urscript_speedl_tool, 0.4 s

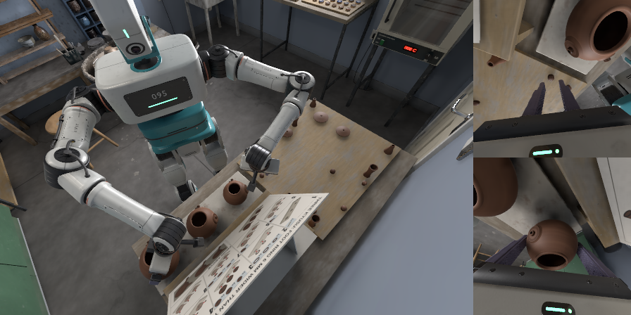R -316 743 98, -44 90 -9, -5 -12 -99, 124. L 34 764 420, 6 94 33, -98 0 20, 36. Base. Camera 836, -7 84 54, 100 9 0

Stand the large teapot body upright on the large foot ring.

speedl(in_tool([0.004, 0.000, 0.006, 0.08, -0.01, -0.04]), a=5) # right
rq_move(28) # right
speedl(in_tool([0.000, 0.000, 0.000, 0.00, 0.00, 0.00]), a=5) # left
rq_move(182) # left
set_base([0.000, 0.000, 0.000])
